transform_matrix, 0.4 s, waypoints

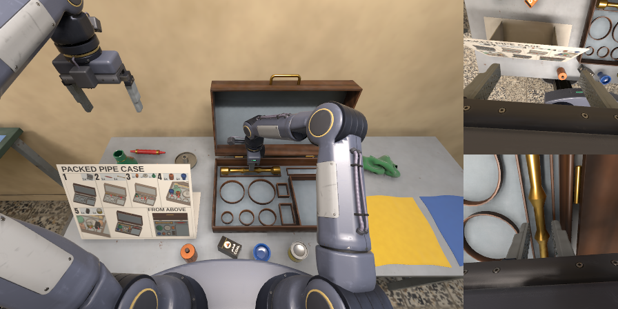R 570 -84 70, 1 0 -100, 100 0 1, 29. L 446 282 482, 0 0 -100, 0 -100 0, 110. Base. Head 0 52. Camera 47 1 800, 62 0 -78, 0 -100 0
right matrix: 0.005 1.000 0.006 0.570 1.000 -0.005 -0.004 -0.084 -0.004 0.006 -1.000 0.070; gripper: 0.029
left matrix: 1.000 0.000 0.001 0.446 0.000 -1.000 -0.001 0.282 0.001 0.001 -1.000 0.482; gripper: 0.110
base: 0.000 0.000 0.000
head: 0.000 0.901

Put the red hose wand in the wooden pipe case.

right matrix: 0.026 1.000 -0.001 0.567 1.000 -0.026 -0.004 -0.086 -0.004 -0.001 -1.000 0.094
left matrix: 0.999 -0.039 0.001 0.455 -0.039 -0.999 -0.001 0.284 0.001 0.001 -1.000 0.477
